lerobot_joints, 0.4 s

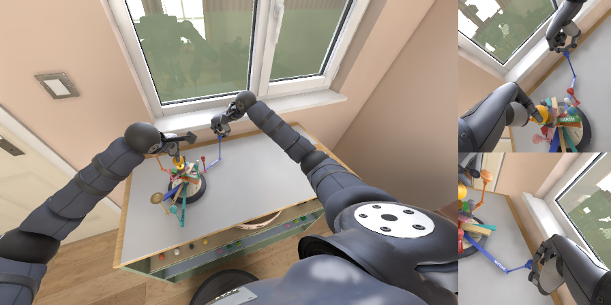R joints 48 38 -32 91 56 -77 -1, 625 -232 179, 2 1 -100, 87 49 2, 0, tips 17 39 106, 19 52 108, 7 43 74, -10 40 66, -21 39 60. L joints 63 16 -61 104 36 -91 50, 546 -26 207, 4 -2 -100, -94 33 -4, 0, tips 12 -63 112, 22 -27 113, 6 -50 64, -10 -44 54, -23 -43 49. Torso joints 712. Base. Head -26 46. Camera 121 -35 624, 63 -30 -72, -43 -90 0
{"right_j1.pos": 48.4, "right_j2.pos": 38.1, "right_j3.pos": -32.1, "right_j4.pos": 91.5, "right_j5.pos": 55.7, "right_j6.pos": -77.2, "right_j7.pos": -0.7, "right_grip.pos": 0, "right_thumb_x.pos": 17.1, "right_thumb_y.pos": 38.8, "right_thumb_z.pos": 106.2, "right_index_x.pos": 19.4, "right_index_y.pos": 52.0, "right_index_z.pos": 107.5, "right_middle_x.pos": 6.6, "right_middle_y.pos": 43.1, "right_middle_z.pos": 73.7, "right_ring_x.pos": -9.7, "right_ring_y.pos": 40.0, "right_ring_z.pos": 66.1, "right_little_x.pos": -21.5, "right_little_y.pos": 38.8, "right_little_z.pos": 59.6, "left_j1.pos": 62.9, "left_j2.pos": 15.7, "left_j3.pos": -60.8, "left_j4.pos": 103.9, "left_j5.pos": 35.6, "left_j6.pos": -90.6, "left_j7.pos": 49.6, "left_grip.pos": 0, "left_thumb_x.pos": 12.1, "left_thumb_y.pos": -63.3, "left_thumb_z.pos": 111.5, "left_index_x.pos": 21.5, "left_index_y.pos": -26.6, "left_index_z.pos": 113.1, "left_middle_x.pos": 5.5, "left_middle_y.pos": -50.4, "left_middle_z.pos": 64.5, "left_ring_x.pos": -10.3, "left_ring_y.pos": -43.9, "left_ring_z.pos": 53.8, "left_little_x.pos": -22.6, "left_little_y.pos": -43.0, "left_little_z.pos": 49.0, "t1.pos": 711.6, "forward.pos": 0.0, "left.pos": 0.0, "turn_left.pos": 0.0, "pan.pos": -25.7, "tilt.pos": 45.9}

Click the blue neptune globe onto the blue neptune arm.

{"right_j1.pos": 46.0, "right_j2.pos": 37.7, "right_j3.pos": -32.4, "right_j4.pos": 89.0, "right_j5.pos": 55.1, "right_j6.pos": -73.7, "right_j7.pos": -2.9, "right_grip.pos": 0, "right_thumb_x.pos": 19.9, "right_thumb_y.pos": 52.6, "right_thumb_z.pos": 97.4, "right_index_x.pos": 22.3, "right_index_y.pos": 39.2, "right_index_z.pos": 98.6, "right_middle_x.pos": 6.6, "right_middle_y.pos": 43.1, "right_middle_z.pos": 71.8, "right_ring_x.pos": -9.7, "right_ring_y.pos": 40.0, "right_ring_z.pos": 64.1, "right_little_x.pos": -21.0, "right_little_y.pos": 38.8, "right_little_z.pos": 57.6, "left_j1.pos": 62.3, "left_j2.pos": 15.5, "left_j3.pos": -61.4, "left_j4.pos": 102.8, "left_j5.pos": 35.7, "left_j6.pos": -90.0, "left_j7.pos": 49.2, "left_grip.pos": 0, "left_thumb_x.pos": 16.8, "left_thumb_y.pos": -74.2, "left_thumb_z.pos": 105.3, "left_index_x.pos": 25.7, "left_index_y.pos": -16.1, "left_index_z.pos": 104.2, "left_middle_x.pos": 6.0, "left_middle_y.pos": -46.9, "left_middle_z.pos": 64.9, "left_ring_x.pos": -10.5, "left_ring_y.pos": -43.3, "left_ring_z.pos": 55.9, "left_little_x.pos": -21.8, "left_little_y.pos": -41.7, "left_little_z.pos": 51.1, "t1.pos": 710.6, "forward.pos": 0.0, "left.pos": 0.0, "turn_left.pos": 0.0, "pan.pos": -25.9, "tilt.pos": 45.9}
